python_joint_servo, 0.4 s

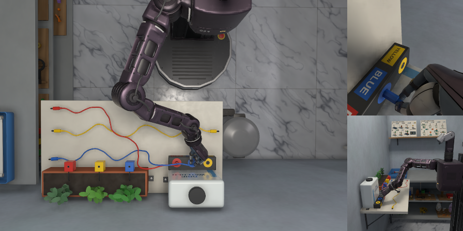R joints 94 27 -124 100 8 -46 32, 616 -53 75, 79 -36 -50, 34 93 -13, 0, tips 12 32 104, 14 47 106, 6 38 53, -8 36 47, -18 35 43. Torso joints 663. Base. Camera 399 -160 1207, 2 2 -100, 0 100 2
arm.servo_j([1.641, 0.474, -2.164, 1.738, 0.143, -0.800, 0.555])
arm.gripper.move(0.000)
arm.move_thumb(0.012, 0.032, 0.104)
arm.move_index(0.014, 0.047, 0.106)
arm.move_middle(0.006, 0.038, 0.053)
arm.move_ring(-0.008, 0.036, 0.047)
arm.move_little(-0.018, 0.035, 0.043)
torso.move(0.663)
base.move(0.000, 0.000, 0.000)

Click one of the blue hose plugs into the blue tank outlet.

arm.servo_j([1.662, 0.472, -2.168, 1.752, 0.180, -0.807, 0.539])
arm.move_thumb(0.014, 0.046, 0.098)
arm.move_index(0.017, 0.028, 0.098)
arm.move_ring(-0.009, 0.036, 0.046)
